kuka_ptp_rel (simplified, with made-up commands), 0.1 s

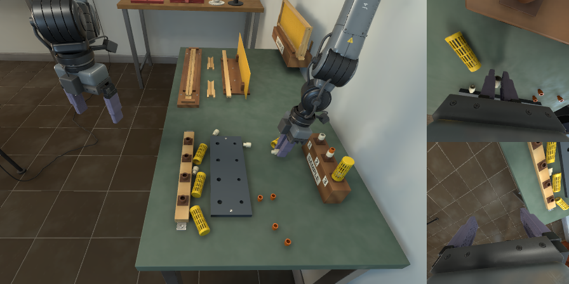R joints 11 -6 -41 99 8 -112 34, 391 37 221, 0 0 -100, 0 100 0, 94. L joints -26 82 -38 96 -20 -2 23, 189 501 42, 11 -18 -98, 91 42 3, 16. Torso joints 655. Base. Camera 732 436 576, -67 -20 -71, -31 95 3

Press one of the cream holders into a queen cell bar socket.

L: PTP_REL {A1 -1.02, A2 1.79, A3 -0.71, A4 1.82, A5 3.82, A6 1.55, A7 -5.53}
L: GRIP(0.0)
